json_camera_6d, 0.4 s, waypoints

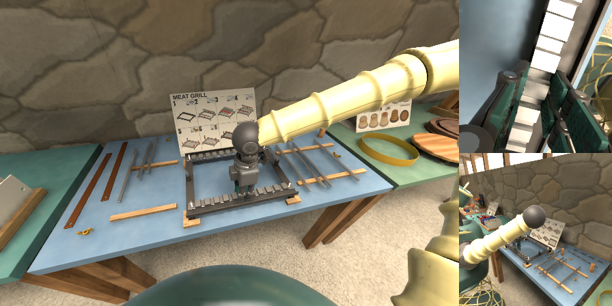R 49 139 538, 0 76 65, 23 63 -74, 25. Base. Head -1 41. Camera 523, 0 -76 -65
{"arm": {"position": [0.049, 0.139, 0.538], "rotation": [0.974, -0.147, 0.172, 0.226, 0.630, -0.743], "gripper": 0.025}, "base": [0.000, 0.000, 0.000], "head": [-0.018, 0.708]}

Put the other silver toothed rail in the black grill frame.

{"arm": {"position": [0.048, 0.139, 0.538], "rotation": [0.974, -0.146, 0.172, 0.225, 0.634, -0.740], "gripper": 0.040}, "base": [0.000, 0.000, 0.000], "head": [-0.017, 0.708]}
